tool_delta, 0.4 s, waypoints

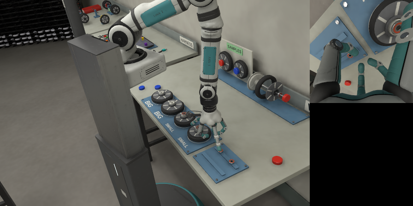R 125 877 1055, 0 100 0, 91 0 42, 33, tips 0 -24 133, 113 -36 129, 14 20 133, -15 20 133, -111 -36 131. Base. Camera 957, -9 53 85, 99 17 0

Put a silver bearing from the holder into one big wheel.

R363503528500499500500t500500500i500500500m500500500r500500500l498499498 B500500500
